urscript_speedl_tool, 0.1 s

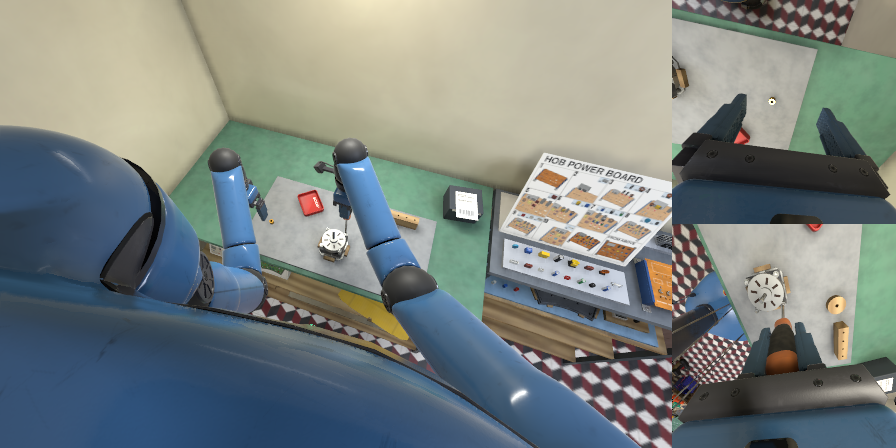R 32 685 439, 0 100 0, 37 0 93, 30. L -277 748 473, 0 100 0, -94 0 33, 94. Base. Head 25 60. Camera 912, 0 87 49, 100 0 0

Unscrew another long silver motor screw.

speedl(in_tool([0.000, -0.002, 0.025, 0.00, 0.00, 0.03]), a=5) # right
rq_move(189) # right
speedl(in_tool([0.000, 0.000, 0.000, 0.00, 0.00, 0.00]), a=5) # left
rq_move(0) # left
set_base([0.000, 0.000, 0.00])
set_head([0.00, 0.00])
